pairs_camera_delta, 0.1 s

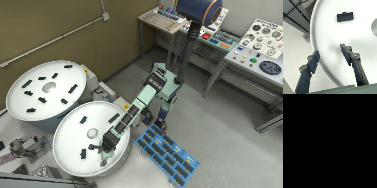R -252 401 868, -38 63 67, -34 -77 54, 66. Base. Camera 1011, -3 -57 -82

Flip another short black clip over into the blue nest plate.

position x=-61 y=-12 z=+9 rotation rx=+0.1 ry=+2.1 rz=+2.1
